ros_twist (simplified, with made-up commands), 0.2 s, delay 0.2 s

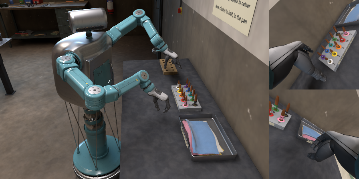R 571 -115 122, 7 0 -100, 100 0 7, 20, tips 15 29 124, 21 64 125, 4 64 125. L 519 317 178, 11 1 -99, -99 -5 -11, 67, tips 16 8 124, 16 -104 124, 7 -44 74. Base. Camera 825 -1049 846, -35 78 -52, 92 39 -3

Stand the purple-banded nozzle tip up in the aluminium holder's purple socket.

right_twist: {linear: {x: 0.000, y: 0.000, z: 0.000}, angular: {x: 0.00, y: 0.00, z: 0.00}}
right_gripper: {position: 0.021}
right_thumb: {thumb_x: 0.000, thumb_y: 0.000, thumb_z: 0.000}
right_index: {index_x: 0.000, index_y: 0.000, index_z: 0.000}
right_middle: {middle_x: 0.000, middle_y: 0.000, middle_z: 0.000}
left_twist: {linear: {x: -0.106, y: -0.019, z: 0.028}, angular: {x: 0.01, y: 0.02, z: -0.13}}
left_gripper: {position: 0.072}
left_thumb: {thumb_x: 0.000, thumb_y: 0.000, thumb_z: 0.000}
left_index: {index_x: 0.000, index_y: 0.000, index_z: 0.000}
left_middle: {middle_x: 0.000, middle_y: 0.000, middle_z: 0.000}
cmd_vel: {linear: {x: 0.000, y: 0.000}, angular: {z: 0.00}}
